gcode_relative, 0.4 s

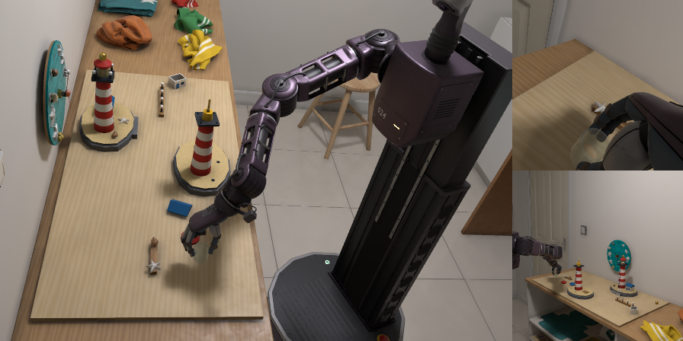R 641 61 73, 7 25 -97, 96 -29 0, 30, tips 12 17 104, 20 60 105, 6 61 105, -8 35 49, -18 35 43. Base. Camera 1048 777 1032, -44 -63 -64, -88 45 17

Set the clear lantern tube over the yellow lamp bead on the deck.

G91 G1 X-24.7 Y-67.6 Z60.7 A-0.2 B0.0 C5.2 S16.0
M100 (thumb) -0.1 0.9 0.7
M100 (ring) 0.0 0.9 -1.2
